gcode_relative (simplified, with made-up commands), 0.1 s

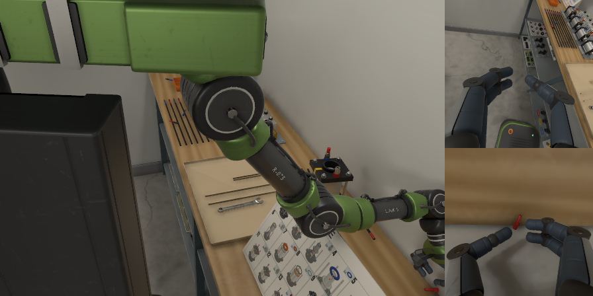R 216 -795 914, 3 -8 -100, 90 45 -1, 19, tips 0 -19 130, 12 18 130, -12 18 130. L 442 328 1132, 76 0 -65, 15 -97 18, 20, tips 0 19 145, 12 -18 147, -12 -18 147. Base. Camera -486 -265 1780, 83 6 -55, 7 -100 1

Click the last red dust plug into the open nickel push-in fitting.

T1 G91 G1 X0.0 Y-0.8 Z-7.0 A0.0 B0.0 C0.0 S19.5
T2 G91 G1 X0.0 Y0.0 Z0.0 A0.0 B0.0 C0.0 S19.5
